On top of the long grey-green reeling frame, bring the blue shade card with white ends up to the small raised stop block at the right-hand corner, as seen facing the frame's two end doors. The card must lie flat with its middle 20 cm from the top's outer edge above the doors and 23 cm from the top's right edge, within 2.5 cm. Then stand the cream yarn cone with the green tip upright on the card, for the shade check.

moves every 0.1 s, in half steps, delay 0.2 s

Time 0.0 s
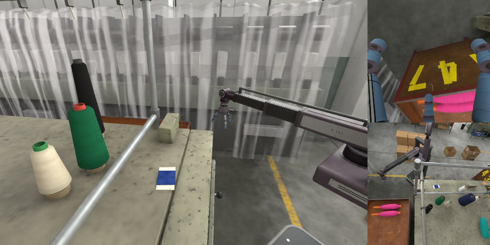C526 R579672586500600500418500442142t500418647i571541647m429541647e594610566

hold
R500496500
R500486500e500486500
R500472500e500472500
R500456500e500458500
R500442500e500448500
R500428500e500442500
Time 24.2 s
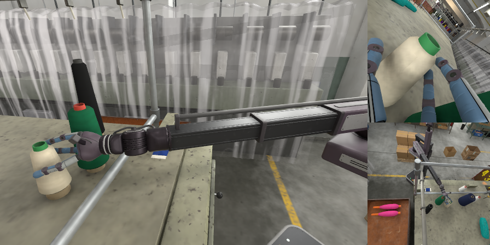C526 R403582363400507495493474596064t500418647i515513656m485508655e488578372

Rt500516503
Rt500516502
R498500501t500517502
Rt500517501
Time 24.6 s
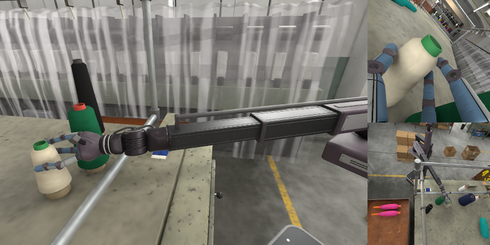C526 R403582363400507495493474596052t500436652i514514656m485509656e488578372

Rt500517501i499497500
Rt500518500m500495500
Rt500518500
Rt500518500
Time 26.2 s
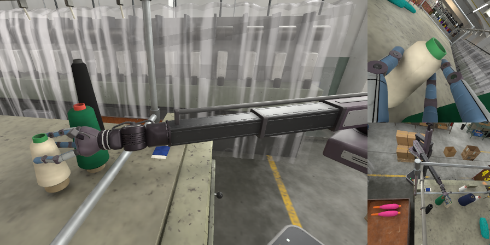C526 R402575363400506495493474596053t500445653i514521656m483516657e488571372

R501432502e500440500
R501440502e500442500
R501454502e500446500
R500472500
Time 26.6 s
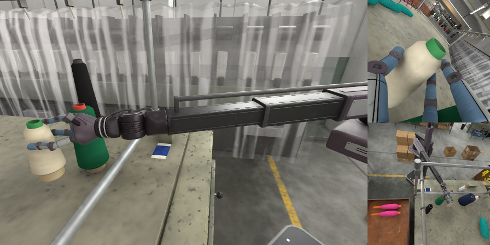C526 R402564363400505495494475596053t500445653i514521656m483516657e488561372

hold
hold
hold
hold
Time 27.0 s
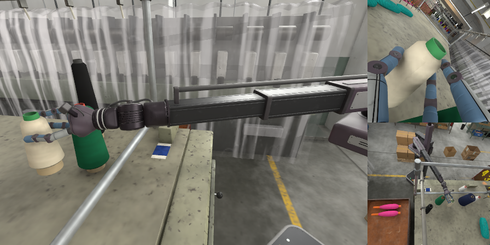C526 R402561363400507495493475596053t500445653i514521656m483516657e488557372

R506496500
R520494496501500502500
R540490492502502506500
R569484489504502507500
R595478488506504510500
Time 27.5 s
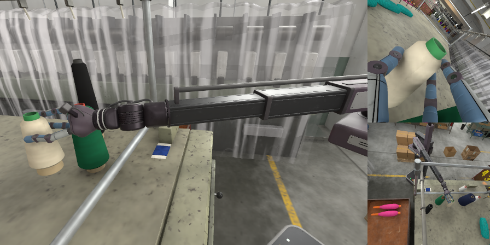C526 R404561363400506495493474596053t500445653i514521656m483516657e491557371

R616478491506504510500
R625478496506504510500
R630482505505504509500
R629484514504504507500
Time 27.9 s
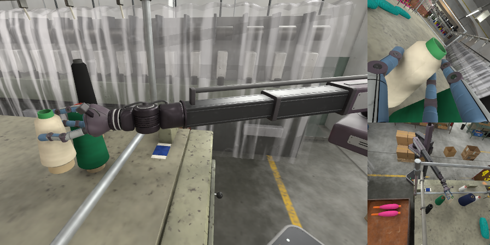C526 R416558361400502497496471596053t500445653i514521656m483516657e502557369

R629488522504504505500
R627490529504504505500
R624494539503506503500
R621498550500506500500
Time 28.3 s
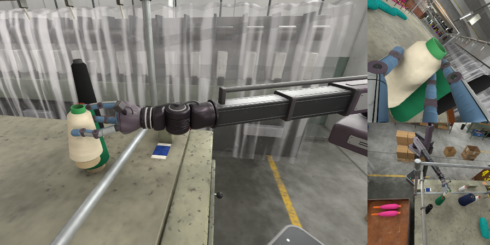C526 R440555363400497499500468595053t500445653i514521656m483516657e528557371

R612502565499508498500
R606506578497508497500
R595510590496510495500
R585514598495510494500
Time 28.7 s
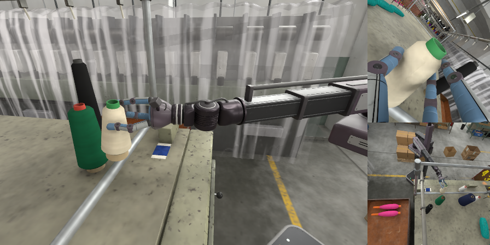C526 R459555372400497503503468595053t500445653i514521656m483516657e547557378

R572518607495510491500
R560520611494510490500
R549520613492512491500
R539518611494512492500
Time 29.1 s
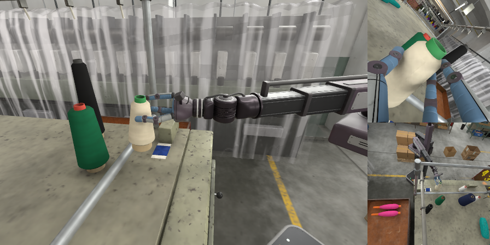C526 R473558388400501508507470595053t500445653i514521656m483516657e560557391

R528516602494510492500
R520514585496508493500
R513510568498506494500
R507508549499506496500
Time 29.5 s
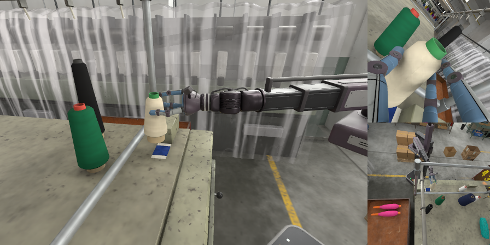C526 R479561406401506514512473596053t500445653i514521656m483516657e565557402

R505504530
hold
hold
hold
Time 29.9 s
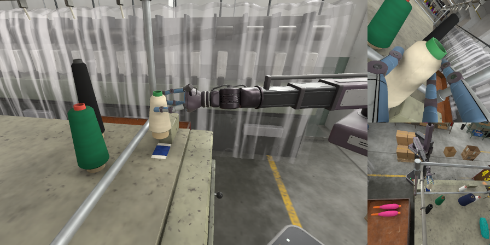C526 R480562414402508516514474595053t500445653i514521656m483516657e566557407

hold
R500502500
R500516500e500516500
R500534500e500534500
R500554500e500550500
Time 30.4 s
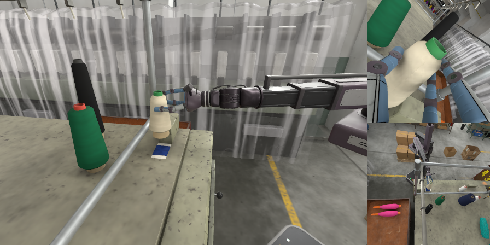C526 R481563415402509517514474595053t500445653i514521656m483516657e566557407

R500568500e500558500
R500570500e500560500
R500568500e500560500
R500562500e500558500
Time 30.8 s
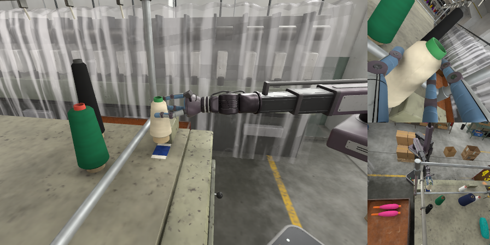C526 R480571414402510517514474595053t500445653i514521656m483516657e566566407

R500550500e501558502
Re503540500
R503514500
hold
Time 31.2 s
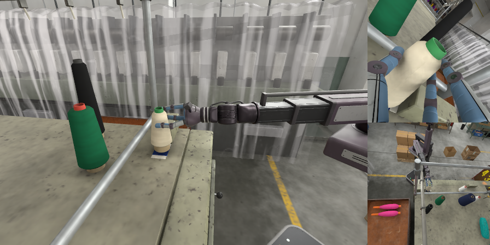C526 R480581414402509517514474595053t500445653i514521656m483516657e566576407

hold
hold
Rt500498499i507504501m493504501
Rt500486498i510506501m490506501
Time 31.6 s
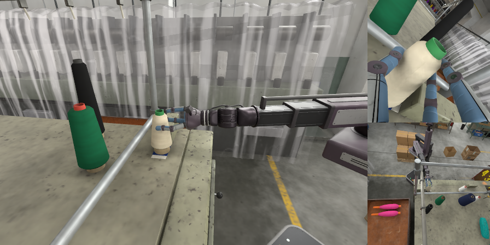C526 R481581414402509517514474595053t500445653i514521656m484516657e566576407

Ri506498501m495500500
Rt500486497i508495501m494498500
Rt500486496i508495500m494498500
Rt500487496i507497500m493498501
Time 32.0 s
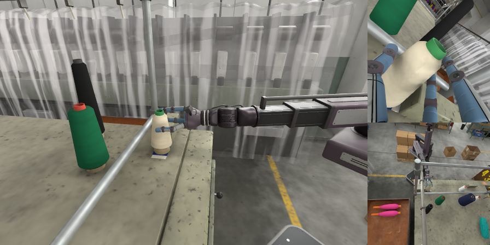C526 R481581414402509517514474595068t500432651i523522657m480517657e566576407

Rt500488496i505500500m493497501
Ri504501500m495500500
Ri504502500m496501500
Ri504502500m496503500
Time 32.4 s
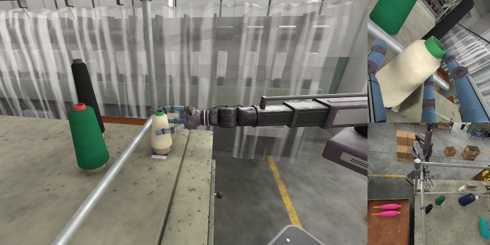C526 R481581415402509517514474595082t500417646i530520657m475514658e566576407

Ri504502500m497504500
Ri504502499m497505500
Ri504502499
Ri504502499m496503500
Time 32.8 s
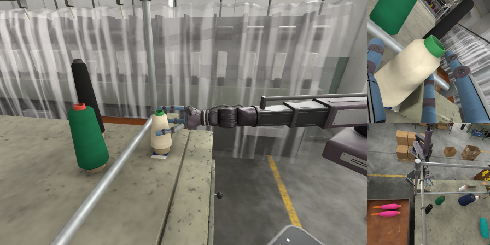C526 R481581414402509517514474595085t500416645i534522657m477515657e566576407

Ri504502499m495501500
Ri504502499
R500500503i504502499
R505500506i504502499m495501501
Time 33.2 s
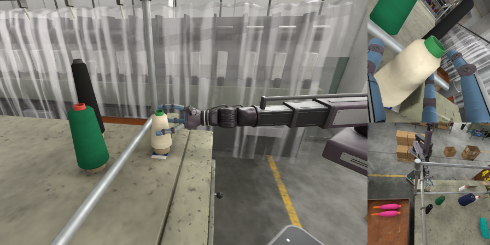C526 R481581414402509517514474595087t500416645i538524656m478515657e566576407

R519498510i504502499
R541496508500500503500i504502499
R567494501t500501500i504502499m496502500
R589494493500500503500t500502500i504501499m496502500
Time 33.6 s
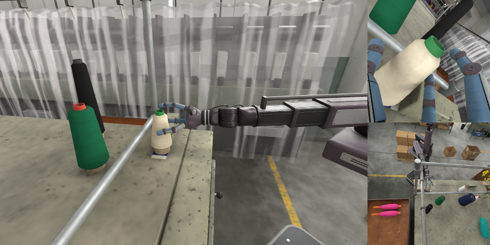C526 R483581416402508517514474595093t500416645i542526655m474515658e568576408

R606494486501500504500t500503501i504501499m496502500
R614494483i504501498m496502500
R609494481i504501498m496502500
R598494483500500503500t500501500i504502498m496502500
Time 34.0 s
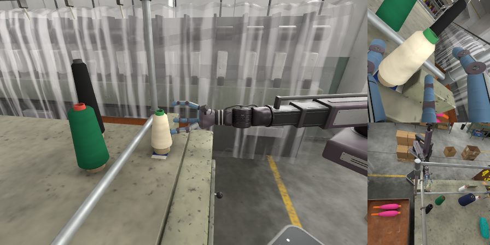C526 R499580414402506517514474595097t500419646i546528654m470518658e584576407

R575494486t500501500i504502498m496502500
R553496492i504502498m496502500
Ri504502498m496502500
R512500498i504502498m496502499
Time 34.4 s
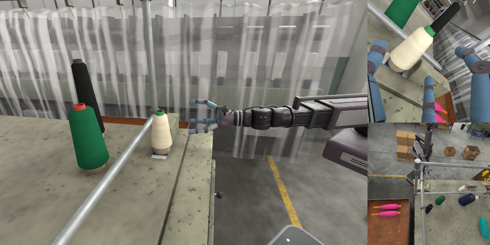C526 R513579412402505517515474595103t500420646i551529651m465520658e598576405

Ri504502498m496502499
Rm496502499
Rt500501500i501500498m496502499
Rm496502499
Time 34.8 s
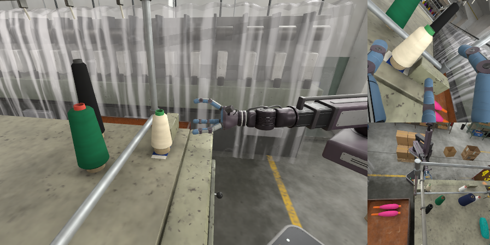C526 R514579411402505517515474595109t500420646i555532649m461522657e599576405

Ri498499499m496502499
Ri497499499m496502499
Rt500501500i497498500m496502499
Ri497498499m496502499
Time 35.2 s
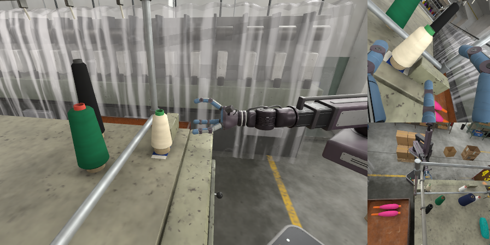C526 R514579411402505517515474595110t500421646i553531648m457524656e599576405

Ri497498499m496502499
Rm496502499
Rm497503499
Rm497503498
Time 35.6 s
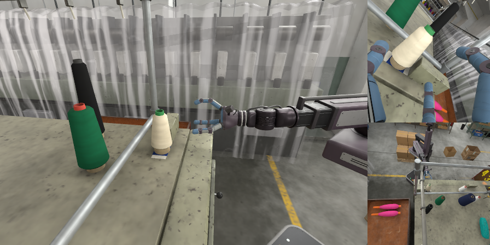C526 R514579411402505517515474595110t500422646i549528647m453527655e599576405

Rm497502498
Rm496502498
Rm496502498
Rm496502498
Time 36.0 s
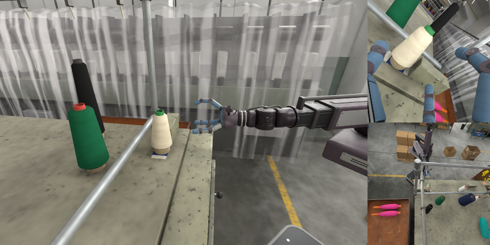C526 R514579411402505517515474595112t500422646i549528646m450529653e599576405

Rm496502498
Rm496502498
Rm497502498
Rm497502498
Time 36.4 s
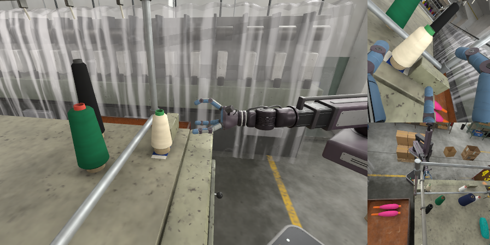C526 R514579411402505517515474595115t500422646i549528646m445532650e599576405

Rm499501498
Rm500500499
Rt500501500m502499499
Rm503498500
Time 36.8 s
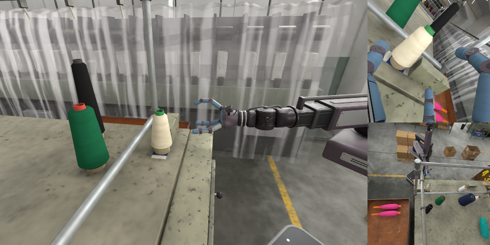C526 R514579411402505517515474595117t500422646i549528646m443533648e599576405

hold
Rm503498500
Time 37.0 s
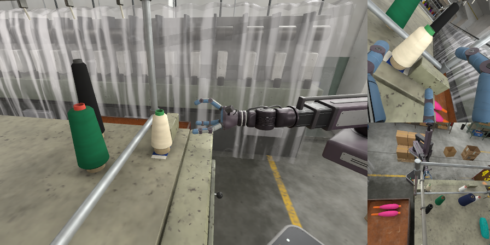C526 R514579411402505517515474595115t500423647i549528646m445532648e599576405

hold
Rm502499499
Rm502499499
Rm502499499
Rt500499500m503498499
done
